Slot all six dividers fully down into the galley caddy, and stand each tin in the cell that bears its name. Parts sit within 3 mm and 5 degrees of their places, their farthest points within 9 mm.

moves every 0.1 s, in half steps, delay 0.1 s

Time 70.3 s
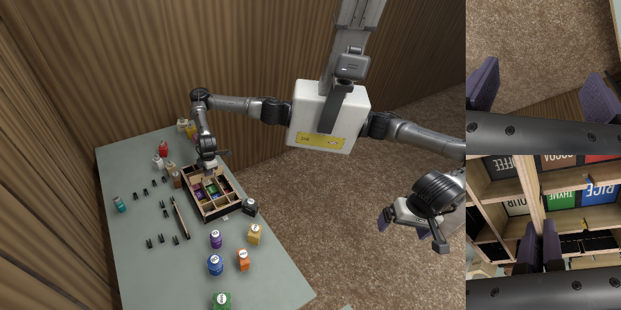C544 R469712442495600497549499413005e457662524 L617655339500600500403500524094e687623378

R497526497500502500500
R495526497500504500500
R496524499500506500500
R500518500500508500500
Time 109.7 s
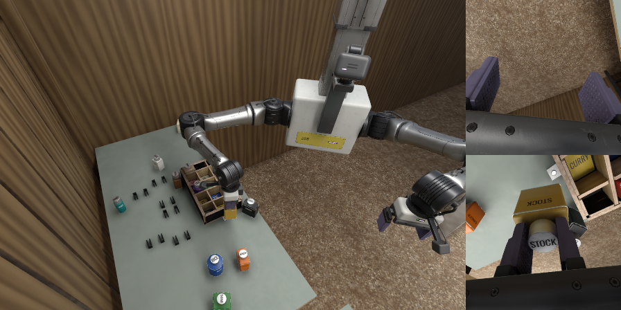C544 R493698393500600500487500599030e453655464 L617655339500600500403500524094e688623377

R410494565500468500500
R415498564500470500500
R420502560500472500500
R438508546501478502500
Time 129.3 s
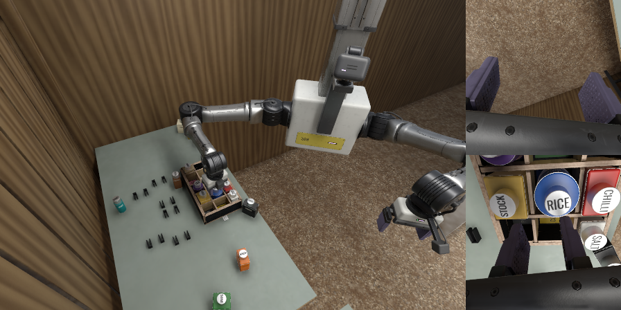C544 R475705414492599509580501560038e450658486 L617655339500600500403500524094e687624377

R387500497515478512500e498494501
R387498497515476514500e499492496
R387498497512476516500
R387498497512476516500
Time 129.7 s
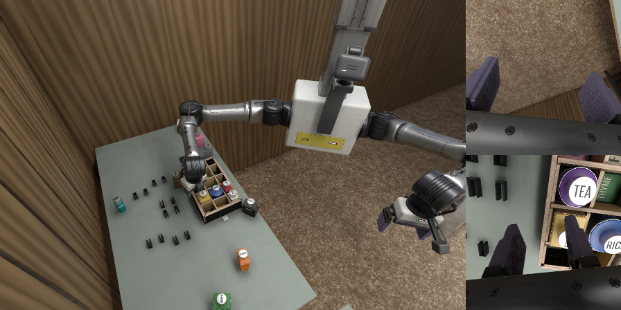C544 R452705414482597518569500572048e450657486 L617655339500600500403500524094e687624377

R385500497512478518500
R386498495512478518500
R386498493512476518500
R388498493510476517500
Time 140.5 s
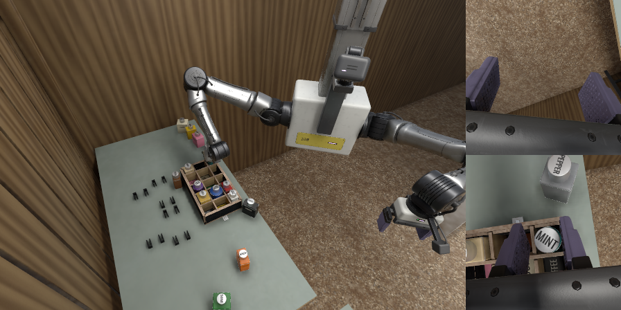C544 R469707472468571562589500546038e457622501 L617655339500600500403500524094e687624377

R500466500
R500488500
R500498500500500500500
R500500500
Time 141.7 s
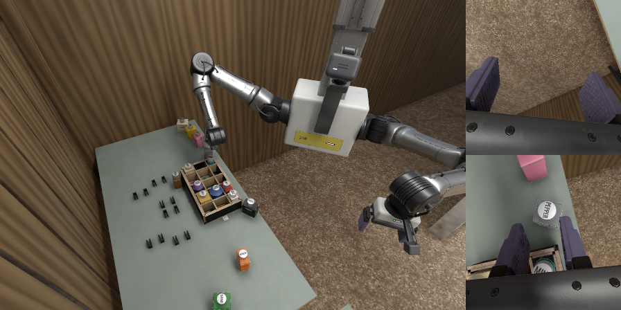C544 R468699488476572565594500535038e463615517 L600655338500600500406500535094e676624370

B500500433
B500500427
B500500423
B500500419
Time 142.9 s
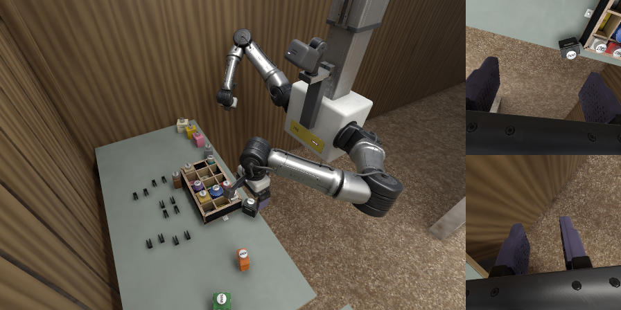C544 R497699568519572567596500472038e513615596 L513655369500600500446500584094e591624349

B500500448
B500500456
B500500466
B500500475
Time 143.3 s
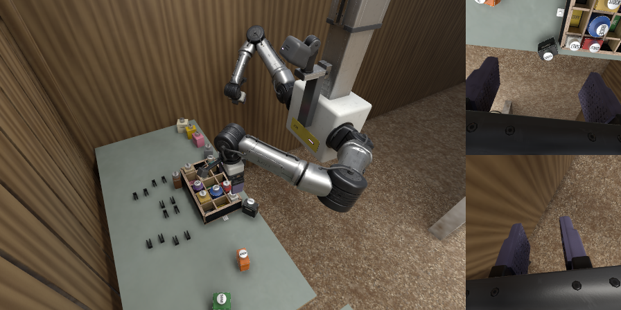C544 R513699585531572563590500456038e532615609 L494655387500600500461500592094e569624353

B500500486
hold
hold
hold
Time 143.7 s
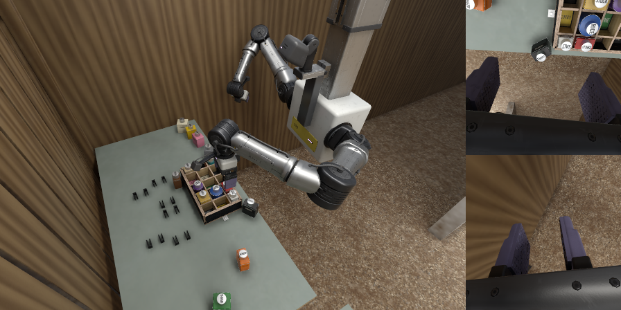C544 R517699588533572562588500453038e538615612 L491655391500600500464500593094e563624354

hold
hold
R482504483495504503510 L514500477
R463506461488508507500 L527500451
R445510442483514510500e466554510 L542500426
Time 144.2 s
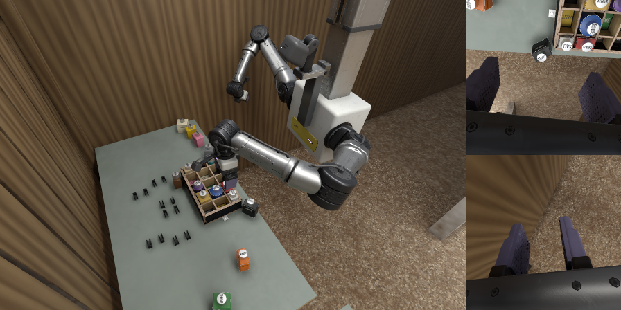C544 R515699587533573560588500452038e537616612 L492655389500600500464500593094e564624353

R433512433480516511500e451538491 L550500414
R426514427477518515500e447526482 L554500407
R425514424479518517500e443520473 L551500410
R423512424479518517500e445506467 L542498426
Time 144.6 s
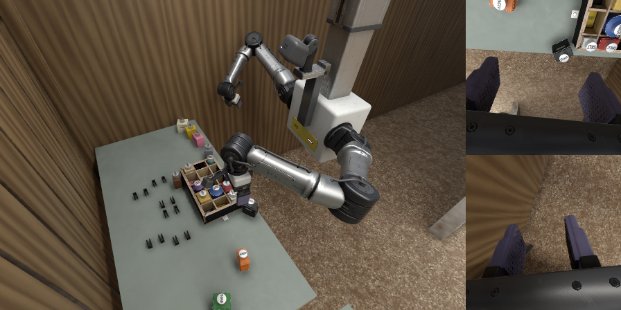C544 R502701573532583546582500443048e528624611 L502655372500600500464500593094e577627345

R423512424479518517500 L532500449
R420512425479518517500 L515500473
R420512425480518520500 L504500491
R420510425480518520500
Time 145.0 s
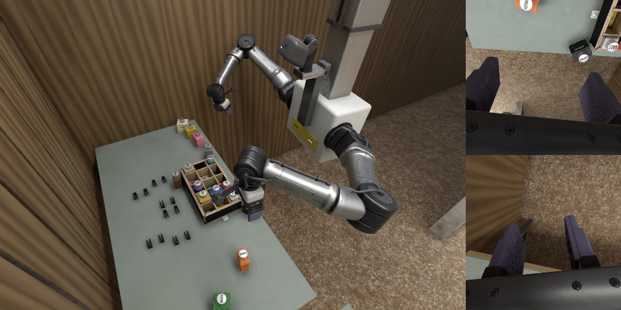C544 R486704558527592529574500432048e516624603 L509655360500600500464500593094e586629341

R421510423480518522500
R423512424482516522500
R422512426484516523500
R420510425484518523500
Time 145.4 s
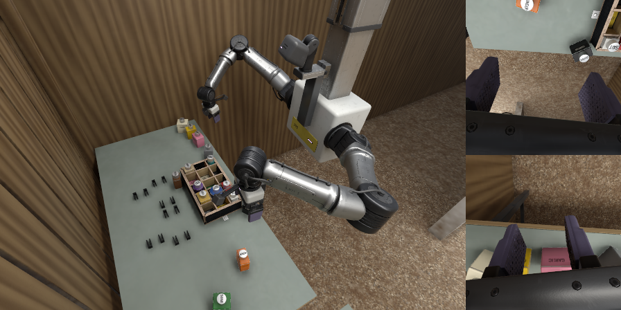C544 R470706542516598514564500423048e506622592 L509655360500600500464500593094e585629341

R424510428484518521500
R439508442487514517500
R455506459492510514500
R476502479496504509500
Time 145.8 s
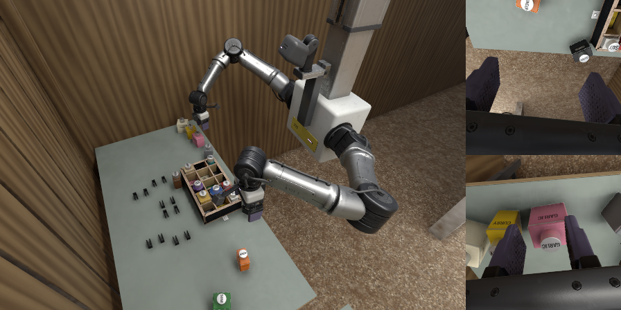C544 R455708528504600502555500416048e499622582 L509655360500600500464500593094e585629341

hold
R500500500
R500500500
R499502498
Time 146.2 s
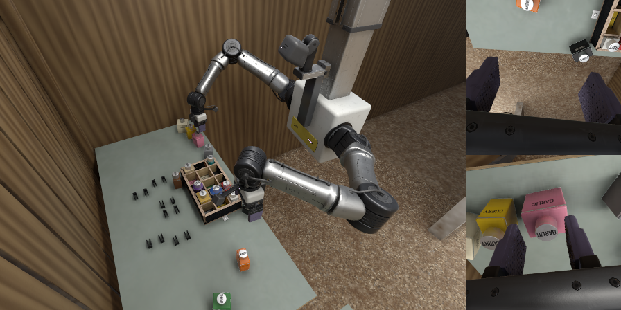C544 R452708525500600500553500415048e497622580 L509655360500600500464500593094e585629341

R491510494
R484522492500498500500
R482530489500496500500
R484536490500496500493
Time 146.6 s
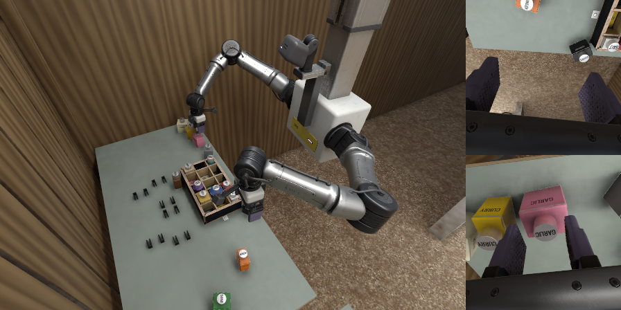C544 R450711524500600500553500415048e496623578 L509655360500600500464500593094e585629341

R491530494
R496522499500500500460
R498512501500500500460
R499506502500500500460
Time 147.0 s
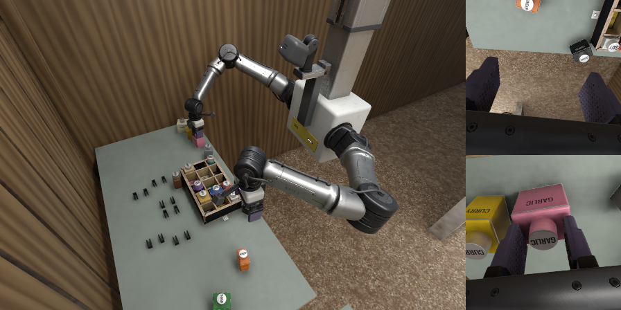C544 R448717522500600500555500416040e493626574 L509655360500600500464500593094e585629341

hold
hold
R500476500
R500448500
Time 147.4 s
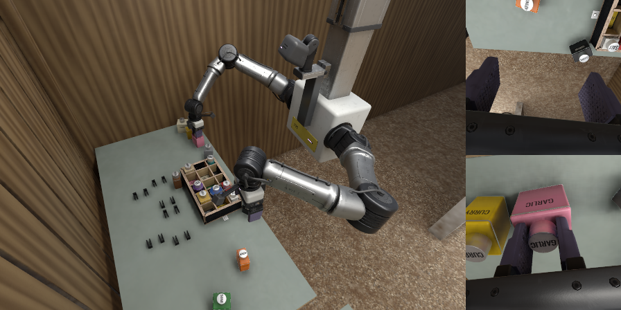C544 R448717523500600500555500416030e493627574 L509655360500600500464500593094e585629341

R500416500
R500400500
R500392500
R501398498
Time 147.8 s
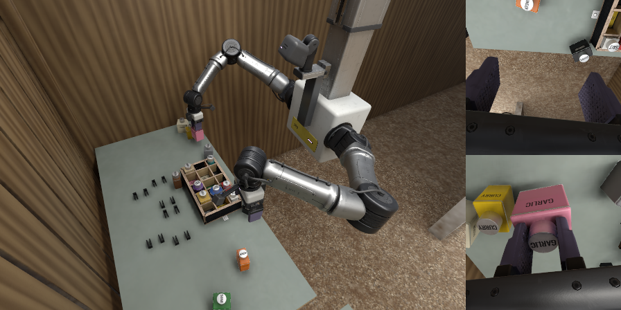C544 R448702523500600500555500416030e497620577 L509655360500600500464500593094e585629341

R500418500
R498440499
R498468499
hold
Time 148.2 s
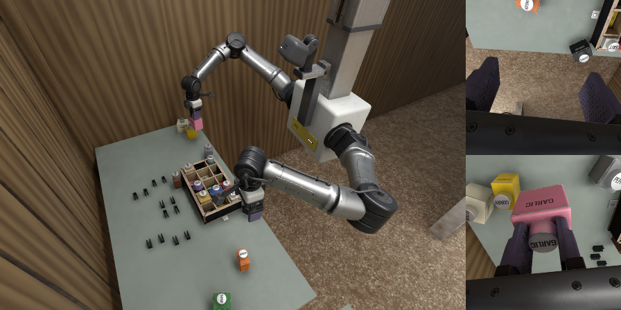C544 R448685523500600500555500416030e501614579 L509655360500600500464500593094e585629341

hold
hold
hold
B500500503
B500500512
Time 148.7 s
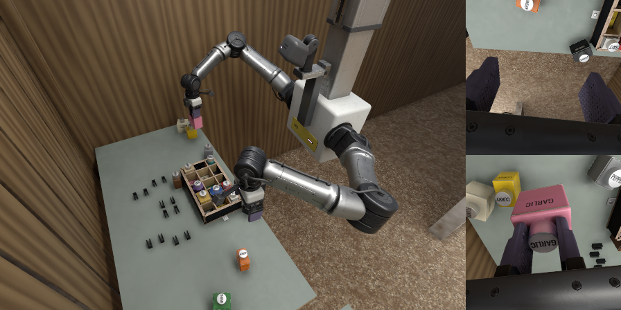C544 R448683522500600500555500416030e502613579 L509655360500600500464500593094e585629341

B500500525
B500500538
L501500498 B500499550
B500499559
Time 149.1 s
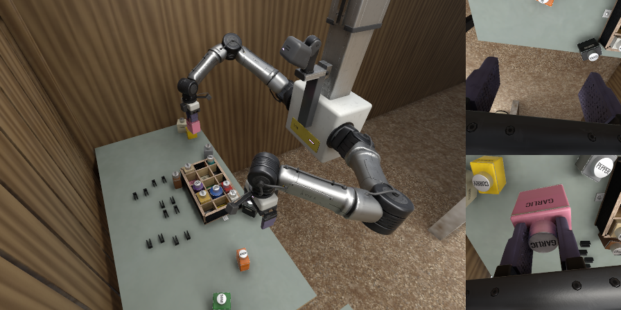C544 R446683512500600500560500420030e496613572 L517655354500600500458500591094e595629340

B500500568
B500501574
B500500578
B500500579
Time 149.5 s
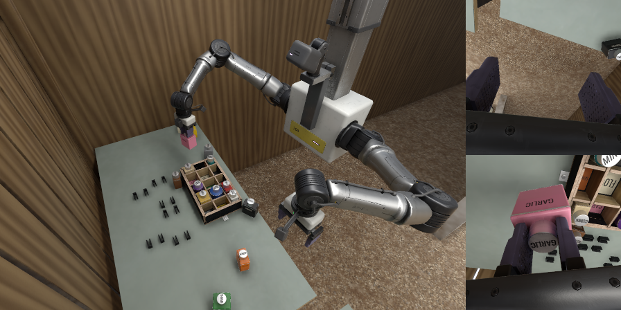C544 R443683477500600500576500435030e481613550 L547655338500600500440500580094e622629341

B500500577
B500500574
B500500568
B500500560
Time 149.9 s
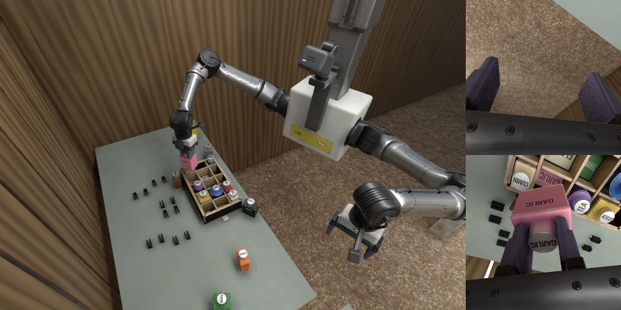C544 R449683442500600500589500454030e469613521 L581655330500600500423500564094e654629349

B500500550
B500500539
B500500527
B500500513
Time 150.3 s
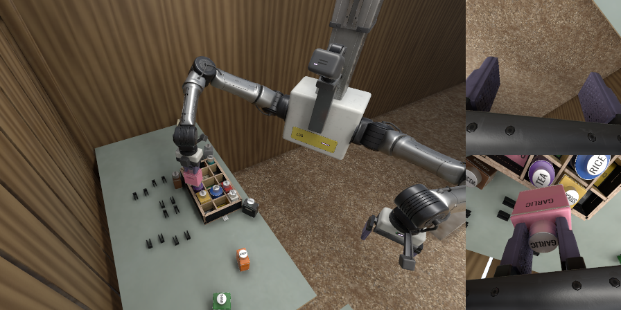C544 R456683421500600500594500466030e465613500 L602655328500600500415500553094e674629358

hold
hold
hold
hold
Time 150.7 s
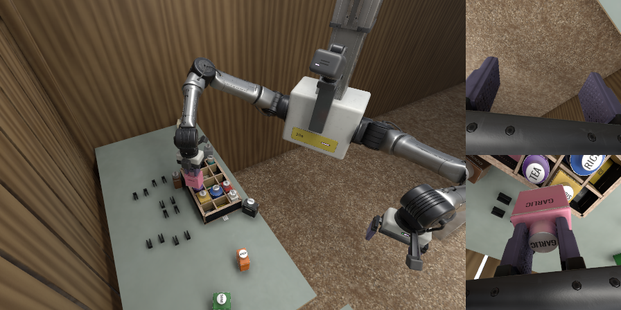C544 R457683420500600500595500467030e465613497 L604655328500600500415500552094e677629360

R495502519500514500500
R487504540500528500500
R484504554500536500500
R484504554500536500500
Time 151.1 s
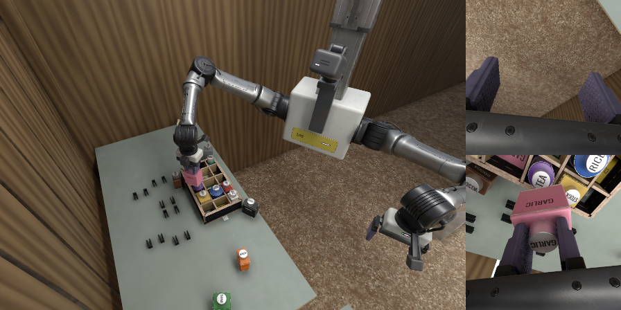C544 R456684423500600500591500458030e464613501 L604655328500600500415500552094e677629360

R484506554500536500500
R484510552500538500500
R485520550501538498500
R486530544501538498500
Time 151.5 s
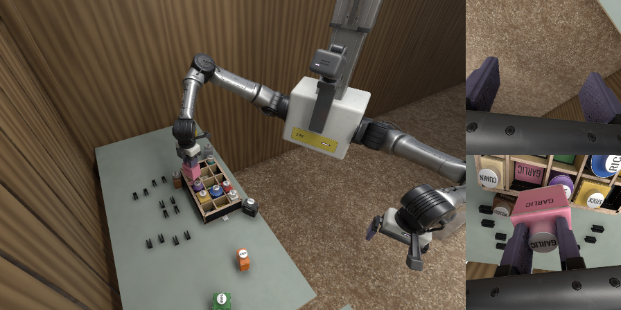C544 R452686436500600500574500433030e464615512 L604655328500600500415500552094e677629360

R489540532502536501500
R492546521502536501500
R495548511500532500500
R498542506500526500500
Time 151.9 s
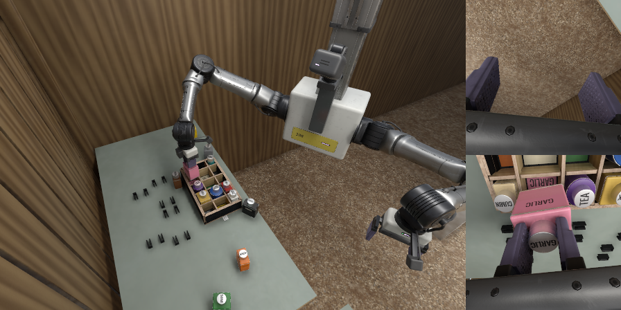C544 R450693442501600500557500418030e463618517 L604655328500600500415500552094e677629360

R499524502500514500500
R500508500
hold
hold
R502506501499500502500
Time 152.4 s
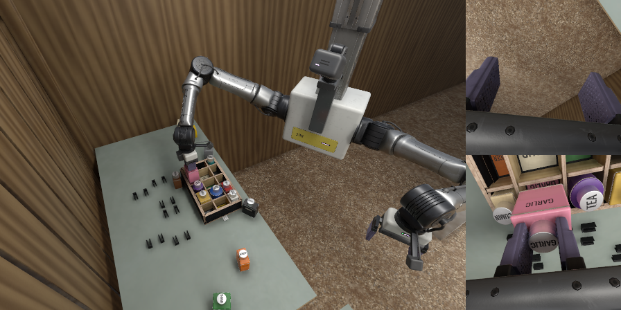C544 R450699443501600500546500411030e462619516 L604655328500600500415500552094e677629360

R502516501
R502526501
R500530500
R500536500
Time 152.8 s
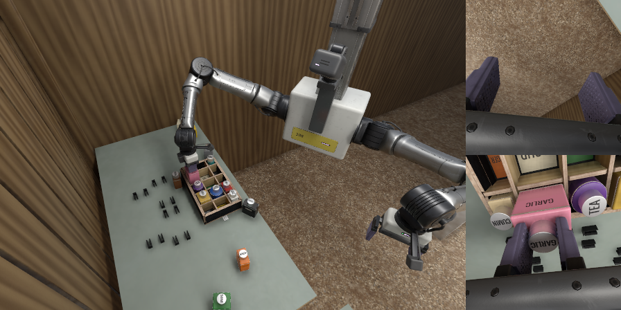C544 R450703443500600500546500411030e462620515 L604655328500600500415500552094e677629360

R498538499
R500542500
R500540500
R500530500
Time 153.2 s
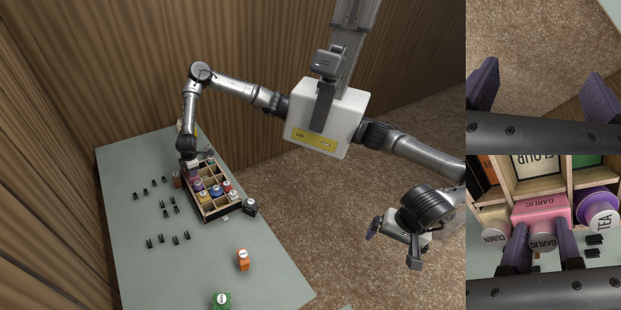C544 R450712443500600500546500411030e460623512 L604655328500600500415500552094e677629360

R500516500500500500510
R500508500500500500508
hold
hold
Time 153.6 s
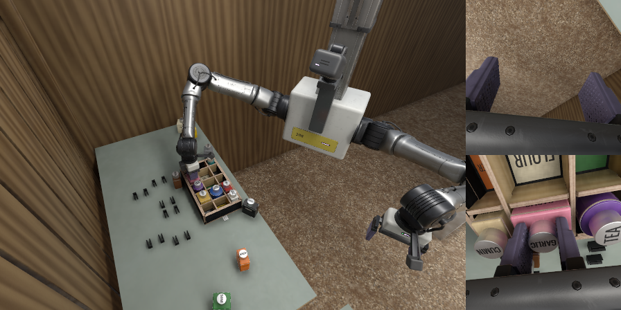C544 R450715443500600500546500411030e460624511 L604655328500600500415500552094e677629360

hold
hold
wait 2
R498474501500504500500
R489450501500508500500
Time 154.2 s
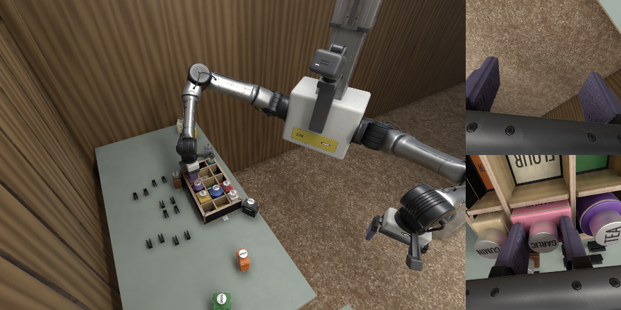C544 R450715443500600500546500411038e459624511 L604655328500600500415500552094e677629360

R455452507500520500500
R424474513500528500510
R424496515500528500500
R446510510500520500500
